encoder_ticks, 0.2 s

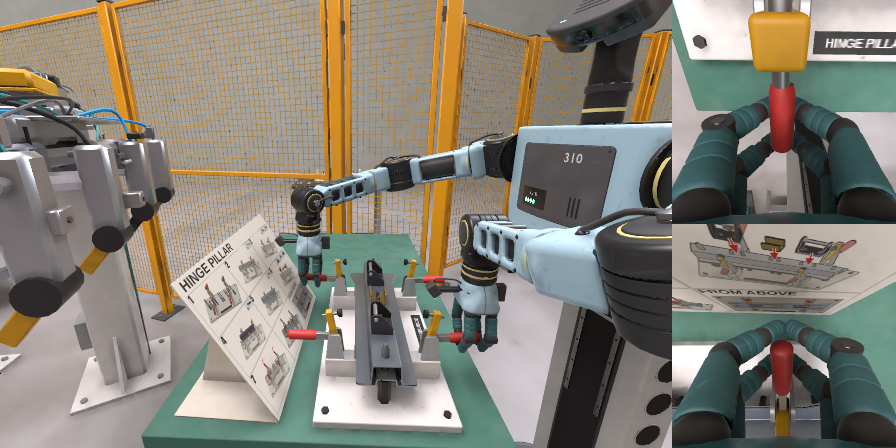R joints 76 35 -83 65 -100 84 -49, 582 -240 98, 0 0 -100, -17 -98 0, 0, tips 19 -6 131, 19 8 131, -19 8 132, -19 -12 132. L joints 83 31 -105 130 -107 80 1, 289 55 92, 0 0 -100, -17 -98 0, 0, tips 19 7 132, 19 -10 132, -19 -8 131, -19 8 131. Torso joints 746. Base. Camera 597 525 487, -11 -95 -29, -99 12 -2
2909,2443,1102,2793,906,3000,1485,0,19,-6,131,19,8,131,-19,8,132,-19,-12,132,2992,2398,851,3523,831,2956,2062,0,19,7,132,19,-10,132,-19,-8,131,-19,8,131,746,0,0,2048

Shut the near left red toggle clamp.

2942,2449,1114,2803,919,3040,1487,0,19,18,116,19,-25,106,-19,-25,107,-19,22,108,3012,2404,876,3549,863,2976,2073,0,19,0,127,19,1,126,-19,2,126,-19,-2,126,747,0,0,2048
